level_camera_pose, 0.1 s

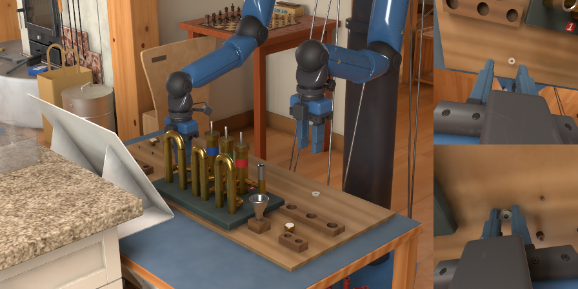R -121 801 1904, 0 100 1, -69 0 73, 19. L 206 654 1618, 0 100 0, -66 0 75, 35. Base. Camera 829, -1 37 93, 100 3 0
R470700726500600501431500573019 L552664654500600500434500575035 B500500500

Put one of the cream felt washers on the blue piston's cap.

R472691721500600500431500573014 L551663654500600500434500575035
